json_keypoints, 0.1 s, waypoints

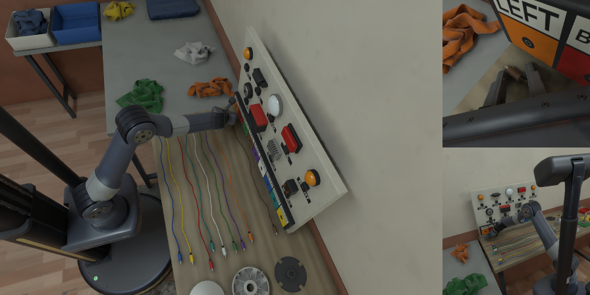R 665 304 16, 46 60 -65, 79 -61 -1, 32. Base. Camera 394 -395 925, 17 49 -86, 96 -27 4
{"arm": {"points": [610.3, 231.4, 94.0, 645.0, 319.5, 15.9, 685.8, 287.8, 15.3]}, "base": [0.0, 0.0, 0.000]}

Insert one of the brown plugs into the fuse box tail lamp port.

{"arm": {"points": [611.0, 233.5, 93.5, 657.4, 311.6, 14.5, 673.2, 299.4, 14.2]}, "base": [0.4, 0.3, 0.000]}
